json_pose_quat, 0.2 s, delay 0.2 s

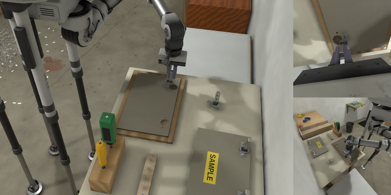R 622 31 71, -1 0 -100, -100 -4 1, 12. Base. Camera 757 -1049 999, -16 70 -70, 98 22 0
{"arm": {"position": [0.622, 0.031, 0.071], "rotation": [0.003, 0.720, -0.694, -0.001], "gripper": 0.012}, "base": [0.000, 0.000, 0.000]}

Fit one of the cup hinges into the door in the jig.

{"arm": {"position": [0.624, 0.041, 0.103], "rotation": [0.003, 0.713, -0.701, 0.000], "gripper": 0.000}}
